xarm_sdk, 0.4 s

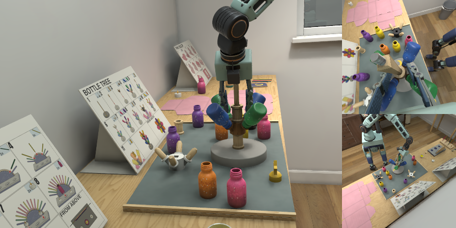R 466 283 176, 17 -47 -87, -94 -35 1, 51. Base. Camera 58 1218 458, 55 -79 -28, -83 -55 -8
arm.set_servo_cartesian([466.4, 282.5, 176.1, 179.5, -29.9, -69.2])
arm.set_gripper_position(317)
base.move(0.0, 0.0, 0.0)

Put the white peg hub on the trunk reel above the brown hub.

arm.set_servo_cartesian([464.4, 288.6, 186.6, 179.5, -29.9, -69.2])
arm.set_gripper_position(320)
